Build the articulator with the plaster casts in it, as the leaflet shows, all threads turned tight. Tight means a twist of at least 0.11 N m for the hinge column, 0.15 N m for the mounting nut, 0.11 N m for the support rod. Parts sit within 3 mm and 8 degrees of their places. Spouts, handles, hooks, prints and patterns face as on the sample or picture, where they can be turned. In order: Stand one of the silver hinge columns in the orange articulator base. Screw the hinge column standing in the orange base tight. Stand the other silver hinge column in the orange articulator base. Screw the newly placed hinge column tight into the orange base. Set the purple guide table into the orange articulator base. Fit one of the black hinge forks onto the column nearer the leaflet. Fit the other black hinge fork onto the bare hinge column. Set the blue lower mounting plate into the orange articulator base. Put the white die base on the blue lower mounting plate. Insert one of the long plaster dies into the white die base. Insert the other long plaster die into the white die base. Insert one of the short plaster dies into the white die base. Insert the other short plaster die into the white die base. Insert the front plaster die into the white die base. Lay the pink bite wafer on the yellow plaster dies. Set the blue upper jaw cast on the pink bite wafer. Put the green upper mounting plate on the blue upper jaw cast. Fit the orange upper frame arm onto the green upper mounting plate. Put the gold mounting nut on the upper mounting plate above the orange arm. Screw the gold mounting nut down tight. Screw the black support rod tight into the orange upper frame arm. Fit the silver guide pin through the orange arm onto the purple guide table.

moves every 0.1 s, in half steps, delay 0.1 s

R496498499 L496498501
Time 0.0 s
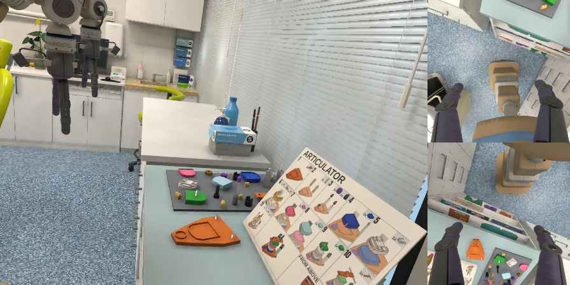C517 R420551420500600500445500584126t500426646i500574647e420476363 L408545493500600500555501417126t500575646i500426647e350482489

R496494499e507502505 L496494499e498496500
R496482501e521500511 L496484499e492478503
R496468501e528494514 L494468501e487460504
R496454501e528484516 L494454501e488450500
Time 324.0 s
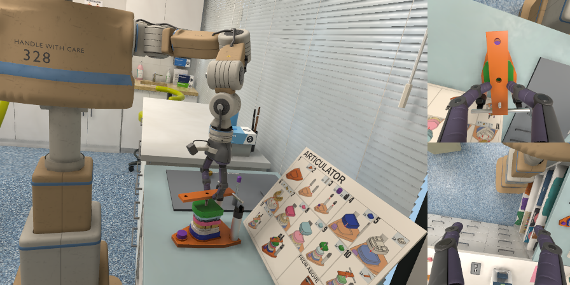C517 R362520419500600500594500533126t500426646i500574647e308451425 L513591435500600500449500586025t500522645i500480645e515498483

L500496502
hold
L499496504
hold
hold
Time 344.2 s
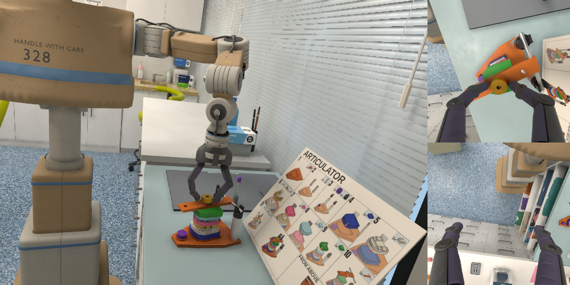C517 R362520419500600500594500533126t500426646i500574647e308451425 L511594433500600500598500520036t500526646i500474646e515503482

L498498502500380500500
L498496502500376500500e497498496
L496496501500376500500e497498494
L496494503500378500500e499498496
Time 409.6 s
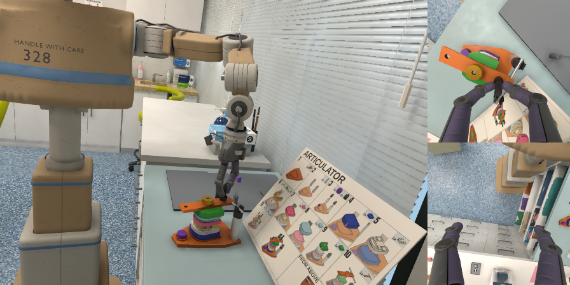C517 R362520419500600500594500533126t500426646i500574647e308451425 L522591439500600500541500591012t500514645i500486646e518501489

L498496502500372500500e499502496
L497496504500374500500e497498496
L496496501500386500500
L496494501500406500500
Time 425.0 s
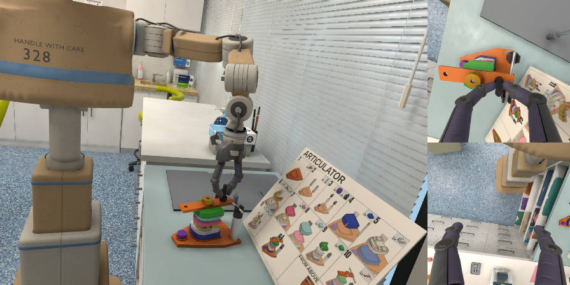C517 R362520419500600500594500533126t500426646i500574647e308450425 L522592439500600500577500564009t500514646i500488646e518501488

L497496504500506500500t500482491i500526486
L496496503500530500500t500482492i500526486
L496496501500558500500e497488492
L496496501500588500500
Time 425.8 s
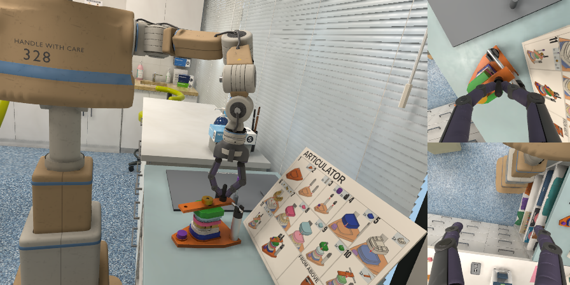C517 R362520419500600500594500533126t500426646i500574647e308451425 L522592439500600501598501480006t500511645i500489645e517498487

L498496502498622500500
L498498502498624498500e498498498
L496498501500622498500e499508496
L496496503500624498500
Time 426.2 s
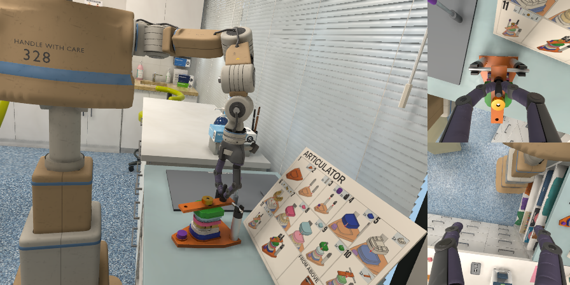C517 R362520419500600500594500533126t500426646i500574647e308451425 L522592439500600500548500412006t500511645i500489645e517496487

L498498502500622500500e499502496
L498498502500622500500
L498498502500620500500e500506498
L498498502500624500500
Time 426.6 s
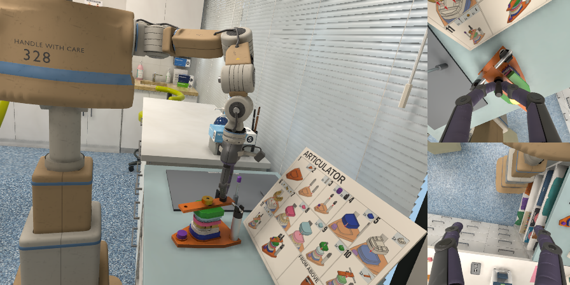C517 R362520419500600500594500533126t500426646i500574647e308451425 L522592439500600500465500406006t500511645i500489645e517496487

L498498502500622500500e500506498
L498498502498602500500
L498498502498582500500
L498496502500548500500
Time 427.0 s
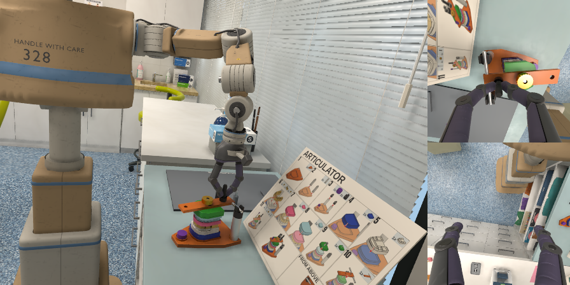C517 R362520419500600500594500533126t500426646i500574647e308451425 L522592439500600500409500458006t500511645i500489645e517497488

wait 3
Lt500487494i500520491
Lt500495498i500507497
Lt500501500i500499500
Lt500503500i500497500
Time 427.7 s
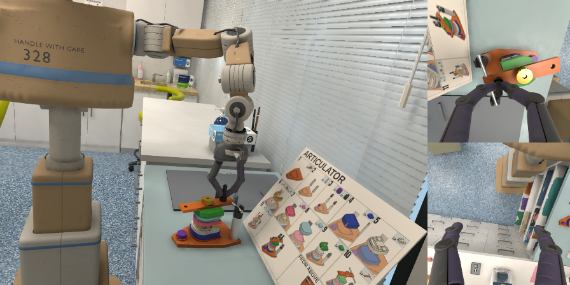C517 R362520419500600500594500533126t500426646i500574647e308451425 L522592439500600500404500471006t500512645i500489645e517496487

hold
hold
L496498503500496500500
L496498503500474500500t500501500
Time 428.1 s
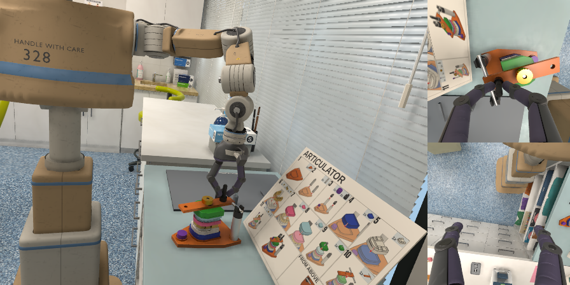C517 R362520419500600500594500533126t500426646i500574647e308451425 L522592439500600500404500471012t500514645i500486645e517496487

L498496502500448500500t500502501i500499501
L498496502500418500500
L497496504500398500500t500501500
L498496502500390500500t500501500i500499500
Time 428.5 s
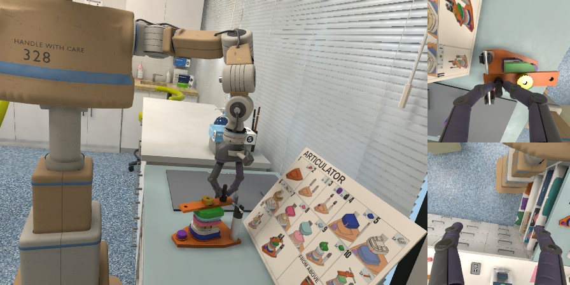C517 R362520419500600500594500533126t500426646i500574647e308451425 L522592439500600500419500441015t500516646i500485646e517498488

L498496502500386500500i500499500
L496496501500386500500
L496496501500386500500
L497496504500388500500i500499500e499500496
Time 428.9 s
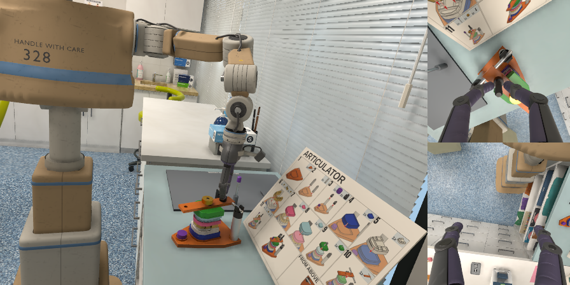C517 R362520419500600500594500533126t500426646i500574647e308451425 L522592439500600500486500401016t500517646i500484646e518501489

L497496504500386500500
L496496501500386500500e495498493
L496498501500386500500
L498496502500386500500e495492491
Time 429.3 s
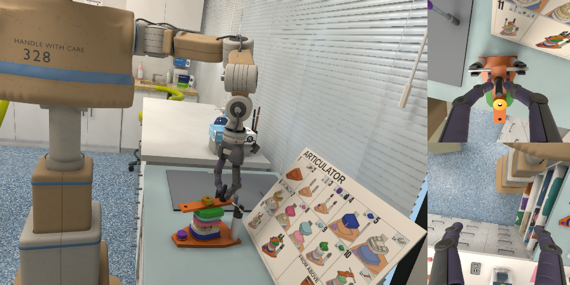C517 R362520419500600500594500533126t500426646i500574647e308451425 L522592439500600500561500420017t500517646i500483646e518501489

L498496502500388500500
L498494500500406500500
L496498503500426500500e499500496
L497496504500454500500
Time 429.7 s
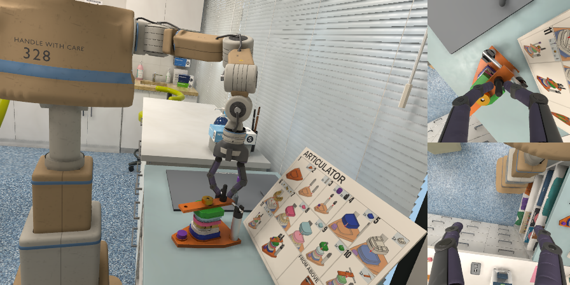C517 R362520419500600500594500533126t500426646i500574647e308450424 L522592439501600500597499476017t500517646i500483646e518501489

hold
hold
hold
Lt500495500i500504500
hold
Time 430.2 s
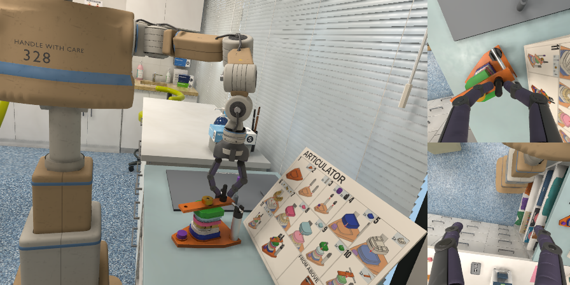C517 R362520419500600500594500533126t500426646i500574647e308451425 L522592439500600500600500503017t500517646i500483646e518501489

Li500504500
Lt500500501i500505500
Lt500501500i500505500
Lt500496498i500505498
Lt500487494i500515493
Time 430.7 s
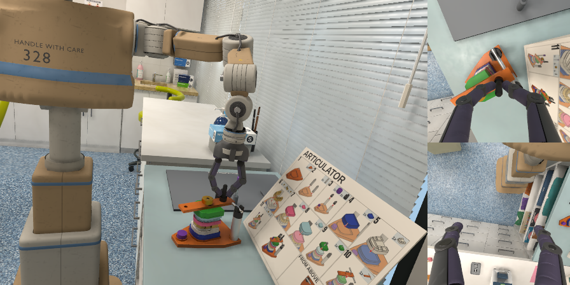C517 R362520419500600500594500533126t500426646i500574647e308451425 L522592439500600500600500503009t500514646i500488647e518501489

Lt500480490i500525486
L498498502500504500500t500479490i500527485
L496502501500524500500
L496506501500548500500i500527485
L496510501500576500500
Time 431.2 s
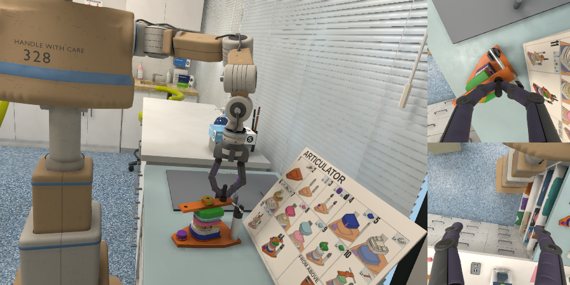C517 R362520419500600500594500533126t500426646i500574647e308451425 L522592439500600500600500492005t500511645i500489646e518501488

L498516502500594500500
L498520502500598500500
L497522504500594498500e493498489
L497522504500584498500e493496489
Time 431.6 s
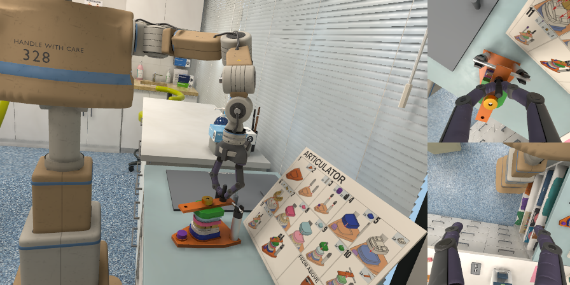C517 R362520419500600500594500533126t500426646i500574647e308451425 L522593439500600500577500436005t500511645i500490644e517499488

L499522504500572498500e497506494
L501520504500556500500e500516498
L503520504500544500500e500512498
L503520504500530500500
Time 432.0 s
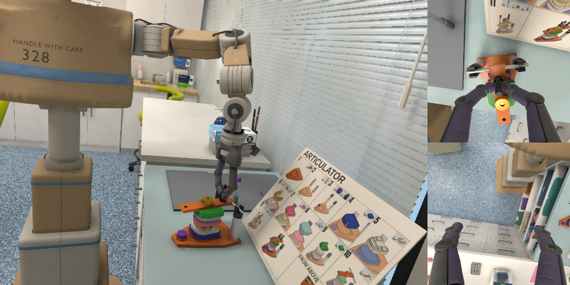C517 R361520419500600500594500533126t500426646i500574647e308451425 L521593439501600500543499410004t500511645i500490643e517498487

L503518504500520500500
L505514505
L505510505
L505506505
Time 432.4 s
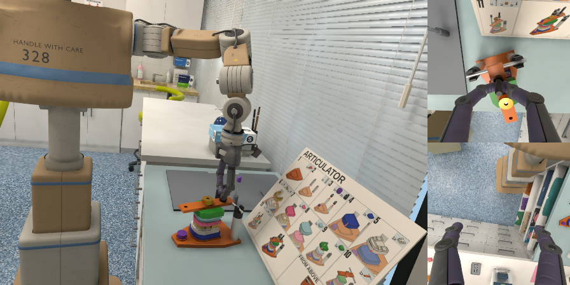C517 R362520418500600500594500533126t500426646i500574647e308451425 L521593439500600499529499404003t500511645i500491643e517498487

L505500505
hold
L503500506
hold
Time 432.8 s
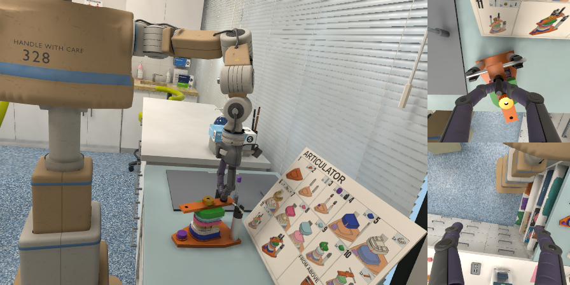C517 R362520418500600500594500533126t500426646i500574647e308451425 L521593439500600499529499404003t500511645i500491643e517497487

hold
L499500504t500485493i500519492
L498498502t500495498i500507498
Lt500501500i500499500
L498498502500498500500t500503500i500497500
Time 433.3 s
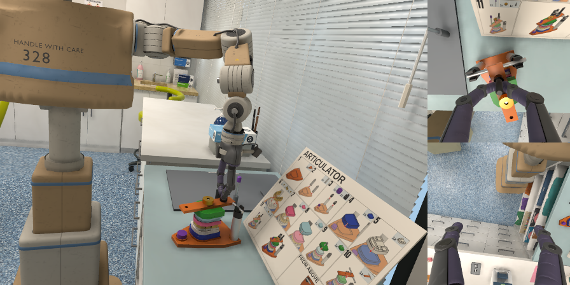C517 R362520419500600500594500533126t500426646i500574647e308451425 L521593439500600499529499404003t500511646i500491644e517497487

L500498502500480500500t500505500i500495500
L502498502500462500500t500511500i500488502
L503496504500448500500i500486502
L501496504500446502500t500506500i500491502
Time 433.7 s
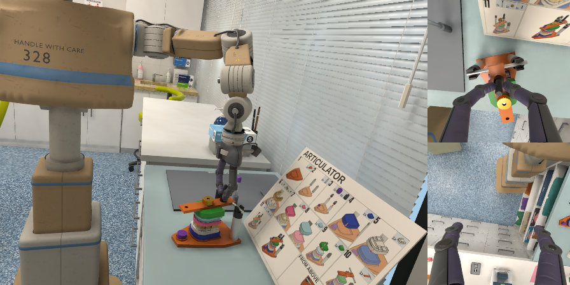C517 R362520419500600500594500533126t500426646i500574647e308451425 L521593439500600499541499409015t500517646i500486644e517498488

L501500504500458502500i500497501
L499504504500474500500
L498506502500488500500
L496506501500496500500
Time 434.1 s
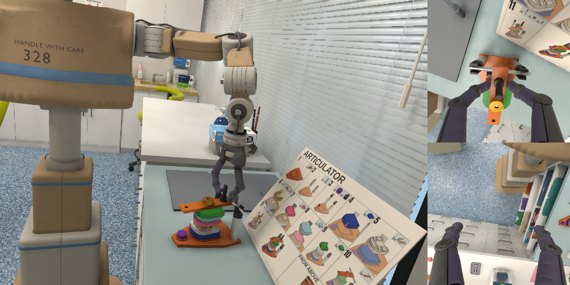C517 R362520419500600500594500533126t500426646i500574647e308451425 L522593439500600499566500425029t500523646i500477646e518500488

L498504502
L498502502
L498500502
hold
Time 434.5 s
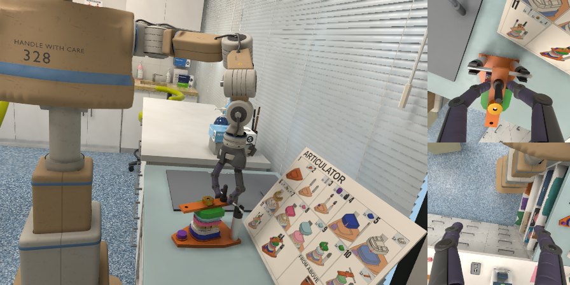C517 R362520419500600500594500533126t500426646i500574647e308451425 L522595439499600499567500426029t500523646i500478646e518501488

hold
hold
Lt500490500i500510500
L496496501t500495499i500507499
Lt500496500i500503500
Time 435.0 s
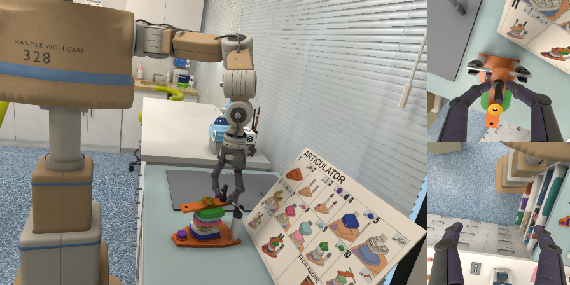C517 R362520419500600500594500533126t500426646i500574647e308451425 L522595439499600499567500426021t500519646i500481646e518501488

Lt500498499i500503499
Lt500489496i500515494
Lt500482492i500526488
Lt500479490i500531484
Lt500480491
hold
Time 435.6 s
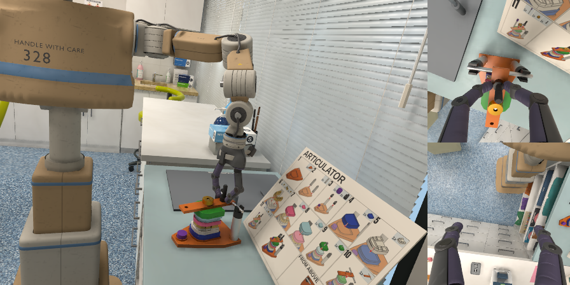C517 R362520419500600500594500533126t500426646i500574647e308451425 L522595439499600500567500426017t500516645i500482646e518501488

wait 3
L498498502
L496498503500502498500
L496498503500508498500
L495500505500514500500
L495500505498518500500
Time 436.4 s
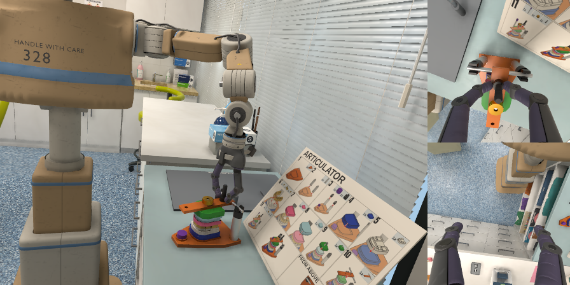C517 R362520419500600500594500533126t500426646i500574647e308451425 L522595439500600500566500425017t500515645i500482646e517501487

L495498507498522500500
L497498508500524498500
L499500506500522498500
L499500504500516498500
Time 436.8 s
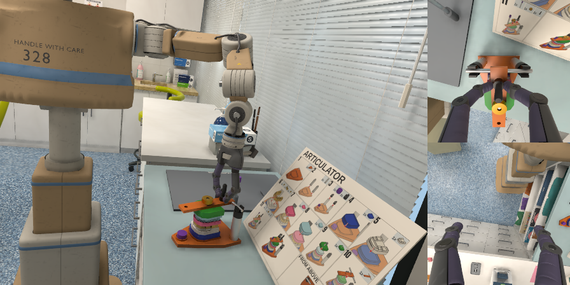C517 R362520419500600500594500533126t500426646i500574647e308451425 L521595439499600500555500417016t500515645i500483646e518500488

hold
L499498504
hold
hold
L499498504498504500500t500476487i500537479
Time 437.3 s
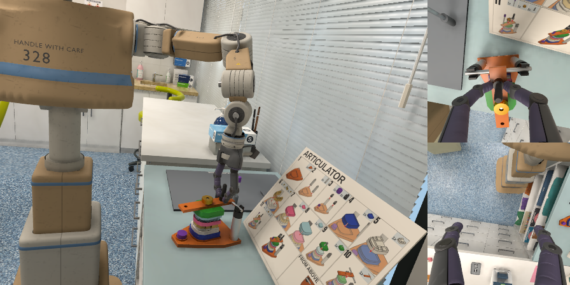C517 R362520418500600500594500533126t500426646i500574647e308451425 L521595439499600500548500412016t500515645i500483646e517500488

L499498504498510500500t500474486i500538477
L499498504498516500500
L499498504500518498500i500539476
hold
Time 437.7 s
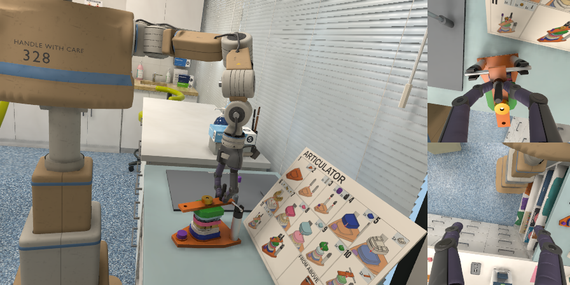C517 R362520419500600500594500533126t500426646i500574647e308451425 L521595440499600500543500410016t500515645i500483646e518500488

hold
hold
L499498504498500500500
L499498504498496500500
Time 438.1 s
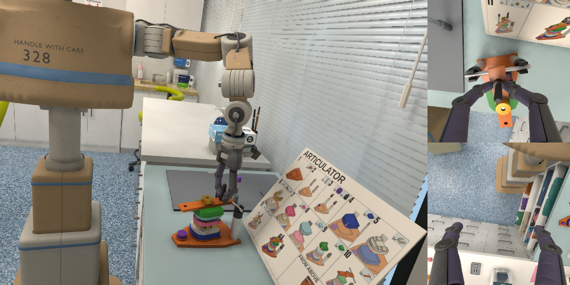C517 R362520419500600500594500533126t500426646i500574647e308451425 L521595440499600500540500408016t500515645i500482646e517500488

hold
hold
L498498502i500539477
L498496502500500498500t500482491i500530484
L496496501t500496498i500512495
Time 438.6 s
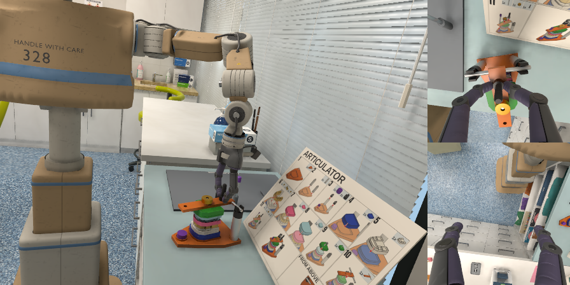C517 R362520419500600500594500533126t500426646i500574647e308451425 L521595440499600500542500409016t500515645i500483646e518500488

L496494501t500506501i500497500
L496484503t500508501i500495500
L498470502t500508501i500494500
L498448502t500504501i500496501
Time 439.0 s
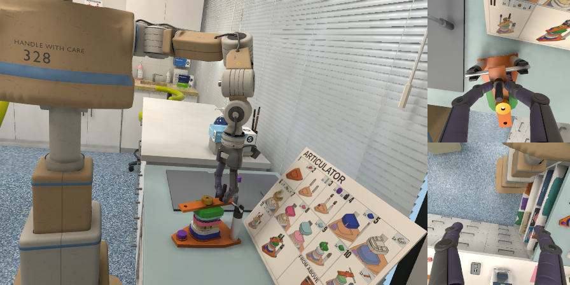C517 R362520419500600500594500533126t500426646i500574647e308451425 L521594440500600500542500409021t500520645i500482646e518499488

L497428504t500501500
L502412518500502500500t500499500e503450523
L511414540
L523442572500504500500
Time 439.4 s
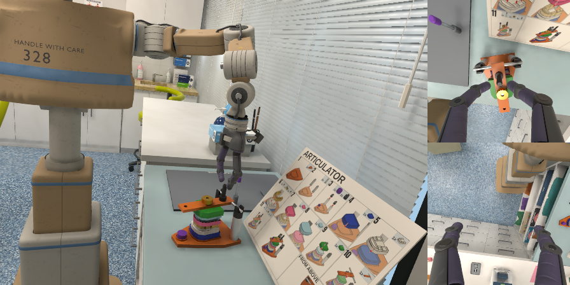C517 R362520419500600500594500533126t500426646i500574647e308451425 L522582441500600499541499409029t500523646i500478647e519492492

L532480595502506500500
L536514606502506500500
L535534604502506500500
L531546597
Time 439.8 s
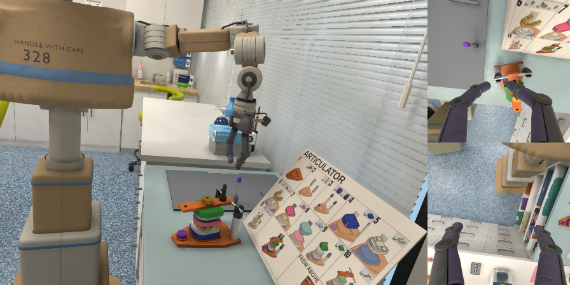C517 R362520419500600500594500533126t500426646i500574647e308451425 L528576458500600499538499408029t500523646i500478647e523491509

L530550591500504500500
L526552578500504500500
L520548563500504498500
L512538544
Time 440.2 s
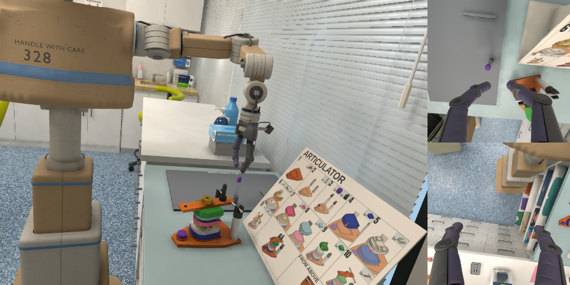C517 R362520419500600500594500533126t500426646i500574647e308451425 L534585474499600499536500407029t500523646i500478647e525499525

L506524527500502498500
L501510510
L497502504
hold
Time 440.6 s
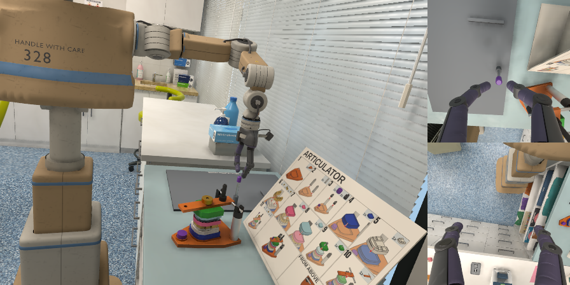C517 R362520419500600500594500533126t500426646i500574647e308451425 L537593482500600500534500406028t500523646i500478647e525502530

hold
L496504501i500502499
L496512501t500496499i500507498
L496518501t500499500i500501500
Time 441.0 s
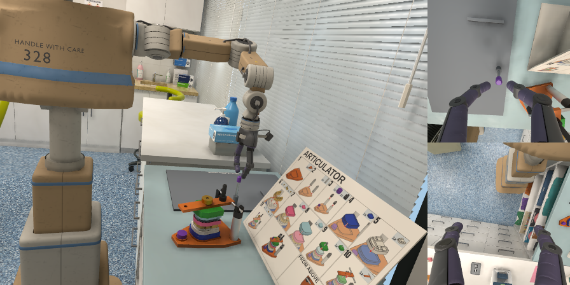C517 R362520419500600500594500533126t500426646i500574647e308451425 L537593482500600500534500406028t500523646i500478647e525502530

L498518500500500500500t500497499i500505499
L498514502t500501501i500498501
L498508500
L496502501
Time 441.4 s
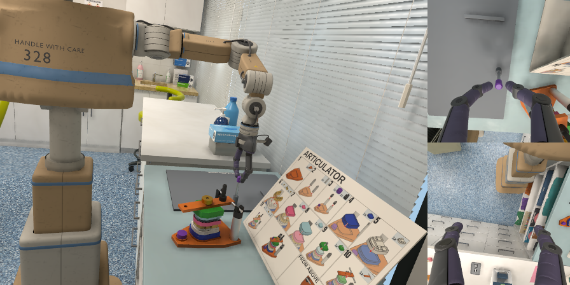C517 R362520419500600500594500533126t500426646i500574647e308451425 L537598482500600500534500406022t500520645i500482646e525503528

hold
Li500499500
hold
Lt500494500i500505500
hold
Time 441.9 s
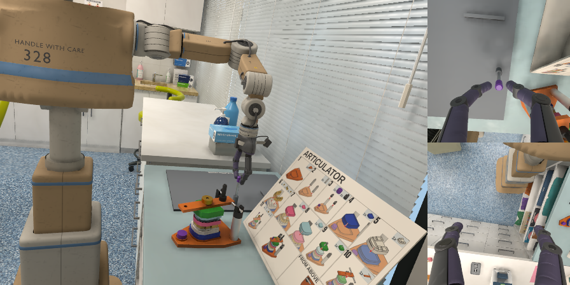C517 R362520419500600500594500533126t500426646i500574647e308451425 L537598482500600500534500406026t500522646i500480647e525503528

Lt500494500i500505500
Lt500494500i500505500
Lt500495500i500505500
Lt500496498i500505498
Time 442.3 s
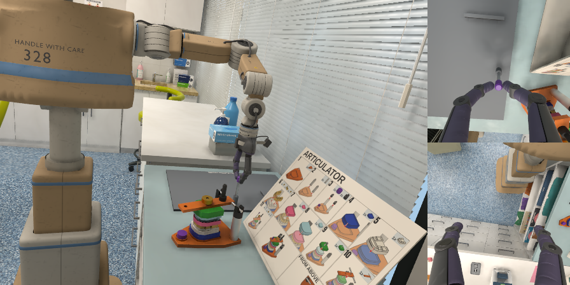C517 R362520419500600500594500533126t500426646i500574647e308451425 L537598482500600500534500406013t500515646i500485647e525503528

Lt500487494i500519491
Lt500479488i500531482
Lt500479489i500531483
L498496502t500478488i500532481
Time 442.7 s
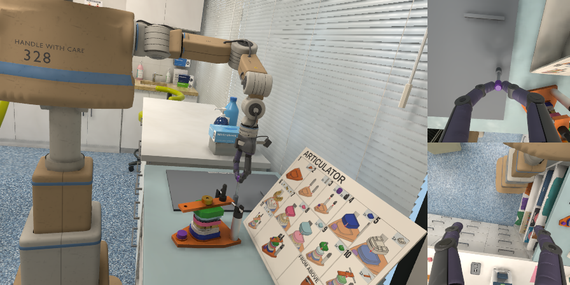C517 R362520419500600500594500533126t500426646i500574647e308451425 L537598482500600500534500406008t500512646i500487646e525503528

L498494502t500476487i500535479
L498482502t500476486i500535478
L496466501i500536478
L496442499
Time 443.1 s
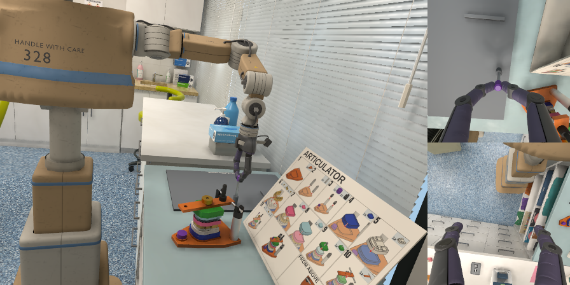C517 R362520419500600500594500533126t500426646i500574647e308451425 L537597482500600500534500406007t500511645i500487646e525503528

L491422493
L476410470500496500500
L457410446500494500500t500476486i500537477e500454454
L444422424502492500500e499442429
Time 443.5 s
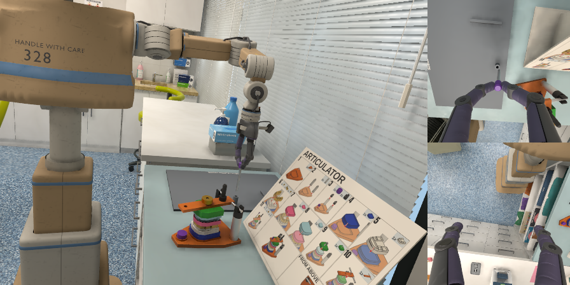C517 R362520419500600500594500533126t500426646i500574647e308451425 L535583479500600499535499406007t500511645i500487646e525500530

L435436411502492500500e492438408
L428452404502490502500e483438399
L428462404500490502500e475446400
L427468401500490502500
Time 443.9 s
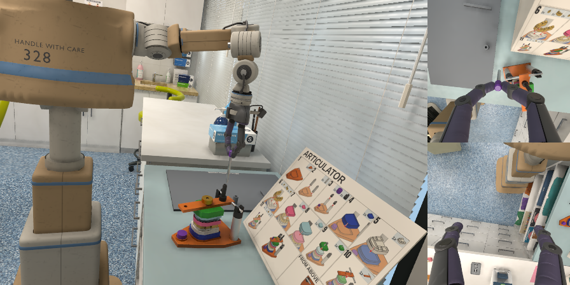C517 R362520418500600500594500533126t500426646i500574647e308451425 L523571462500600500540500408007t500511645i500487646e524488513

L425478401500490502500
L425488401498490502500
L427496401498490500500
L437506413498492500500
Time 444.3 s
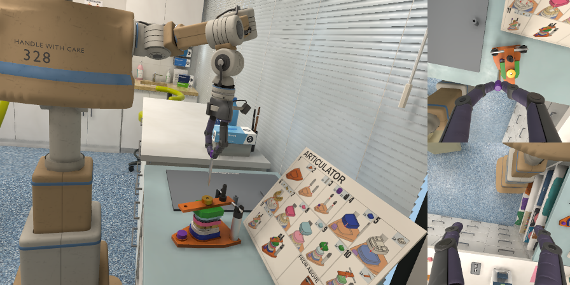C517 R362520419500600500594500533126t500426646i500574647e308451425 L510567444500600501546501411007t500511645i500487646e516482492

L447516430500492500500
L465522457
L481524479498498500500
L495514495
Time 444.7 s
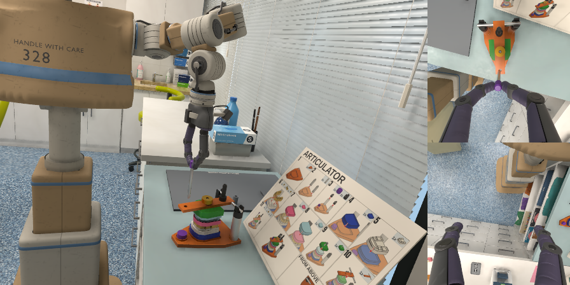C517 R362520418500600500594500533126t500426646i500574647e308451425 L498570426500600501552501414007t500511645i500487646e507483476

hold
hold
hold
L500506502502500502500
